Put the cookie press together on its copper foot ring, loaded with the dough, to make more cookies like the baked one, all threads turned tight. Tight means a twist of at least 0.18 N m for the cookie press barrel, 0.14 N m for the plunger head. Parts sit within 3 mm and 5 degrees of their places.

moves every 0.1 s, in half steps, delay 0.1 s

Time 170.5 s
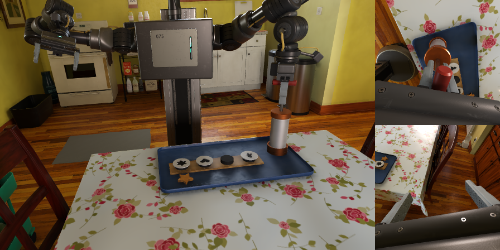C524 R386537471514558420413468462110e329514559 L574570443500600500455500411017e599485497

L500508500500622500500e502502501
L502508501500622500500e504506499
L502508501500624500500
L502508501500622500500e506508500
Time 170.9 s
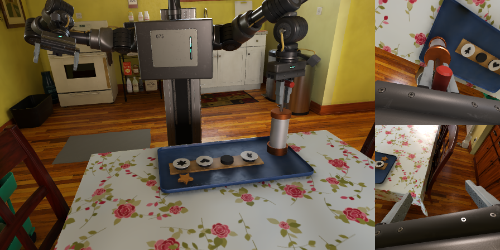C524 R386537471514558420413468462110e329514559 L574570443500600500404500472017e599485497

L499508502500620500500
L499508502500622500500e504506499
L502508501500624500500e504504501
L502508501500622500500e504504501
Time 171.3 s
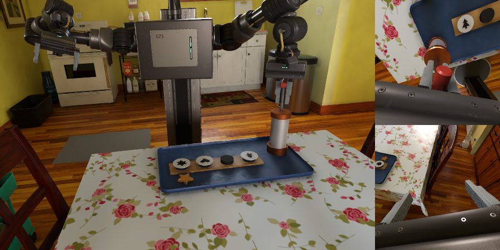C524 R386537471514558420413468462110e329514559 L573570443501600500414500551017e599485497

L502508501500622500500e504506499
L502508501500620500500e502500501
L502508501502622501500e502502501
L501508502502620501500e502504501
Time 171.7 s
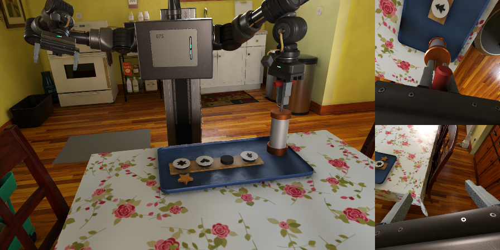C524 R386537471514558420413468462110e329514559 L574570443500600500479500598017e599485497

L501508502502610501500e500502500
L501508502502592501500e498494501
L501508502500568500500
L501508502500542500533
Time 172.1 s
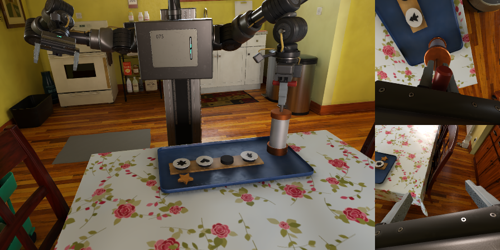C524 R386537471514558420413468462110e329514559 L573570443500600500550500587017e599485498

L502508501502520501500
hold
hold
hold
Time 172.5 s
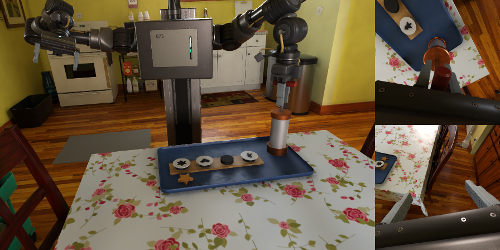C524 R386537471514558420414468462110e329514559 L574571443500600500566500575032e599484497

hold
L499498502498494499531
L500496500500466500500
L500492500500434500500
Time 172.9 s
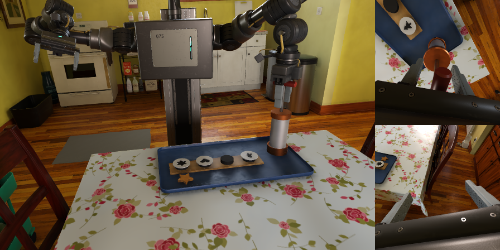C524 R386537471514558420413468462110e329514559 L574571443500600500565500576064e599484498

L500492500500404500500
L500496500500388500500
L502500501500380500500
L502502501500378500500e507514498
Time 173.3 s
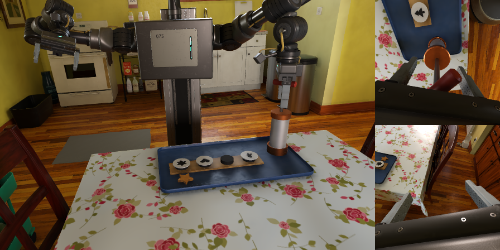C524 R386537471514558420414468462110e329514559 L574570443500600500514500599081e600486497

L500500500500380500500
L498500499500380500500e501504498
L500500500500380500500e500500500
L500500500500380500500
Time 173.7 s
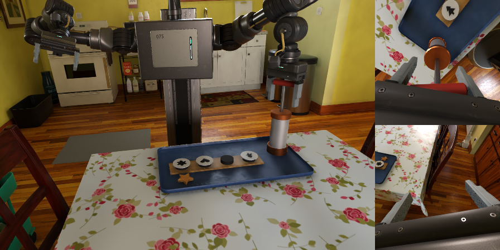C524 R386537471514558420413468462110e329514559 L574570443500600500437500577081e601489496

L499500502500380500500e499498502
L500500500500378500500
L500500500500378500500e500498500
L500500500500378500500e500498500
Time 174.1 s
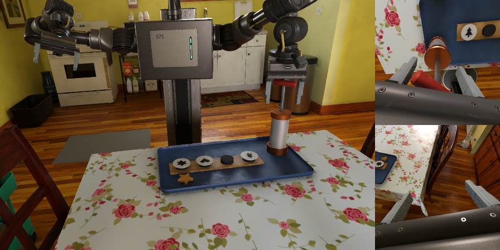C524 R386537471514558420414468462110e329515559 L574570443500600500400500507081e601489497

L500500500500378500500
L500500500500380500500e499498502
L502500501500380500500e498496501
L502498501500380500500
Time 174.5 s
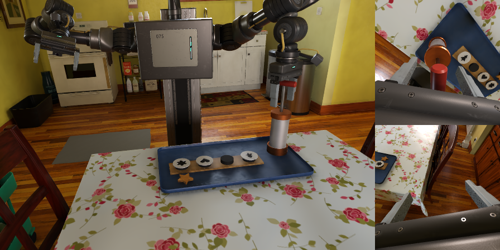C524 R386537471514558420414468462110e329514559 L574570443500600500428500431081e601489497

L499500502500378500500e500498500
L499502502500378500500
L500500500500378500500e498498499
L500500500500380500500e498498499
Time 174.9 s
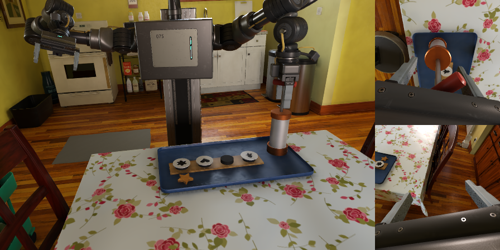C524 R386537471514558420414468462110e329514559 L574570443500600500501500400081e601489497

L500498500500392500500
L500498500500408500480
L502502501500442500500
hold
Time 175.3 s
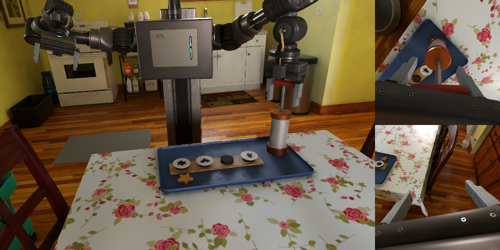C524 R386537471514558420413468462110e329514559 L574570443500600500568500427081e602490496

hold
hold
hold
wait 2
L499504502502528501500e494492500
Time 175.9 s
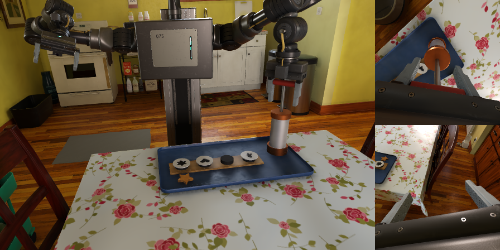C524 R386537471514558420414468462110e329514559 L574570443500600500575499434069e602490496

L499508502502558501500
L499510502502588501500
L499510502502608501500
L500510500502620501500e491486502
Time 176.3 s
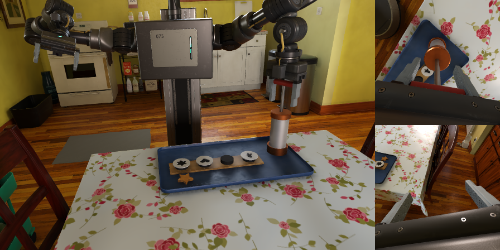C524 R386537471514558420413468462110e329514559 L574570443501600499550499414069e601488497

L499510502502622501500e489482503
L499510502502622501500e494492500
L499510502502622499500e499502498
L502510501502622499500e497500497
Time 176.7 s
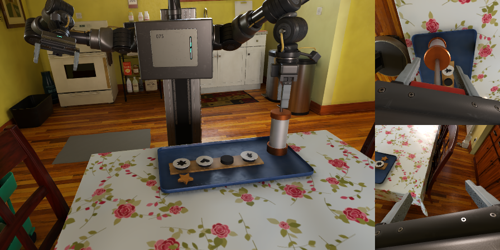C524 R386537471514558420413468462110e329514559 L574570443500600499473499404069e600485498

L502510501501622498500e501504498
L501510502500622500500
L501510502501622498500e502506499
L502510501500620500500e501504498
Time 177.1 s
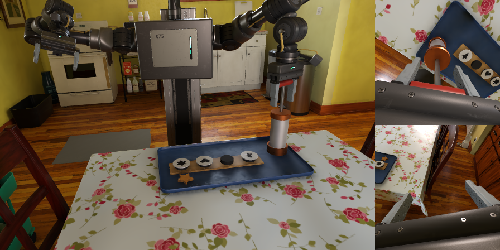C524 R386537471514558420413468462110e329514559 L573570443500600499411500455069e600485497

L502510501500622500500e501504498
L502510501500622500500e502506499
L502510501500620500500e501504498
L502510501500622500500e505510497
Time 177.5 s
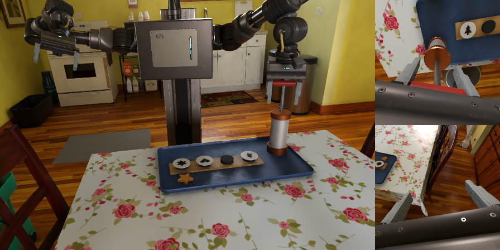C524 R386537471514558420413468462110e329515559 L573570443500600500406500534069e599485497

L502510501500624500500e504506499
L502510501500622500500e502502501
L504510501500622500500e502504499
L502510501500620500500
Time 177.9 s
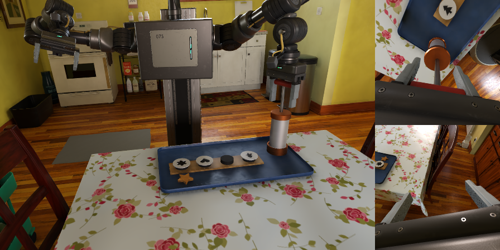C524 R386537471514558420413468462110e329515559 L573571443500600500460500592069e599485497

L502510501500618500500
L502510501500610500500e504504501
L502510501500596500500e506508500
L502510501500568500500
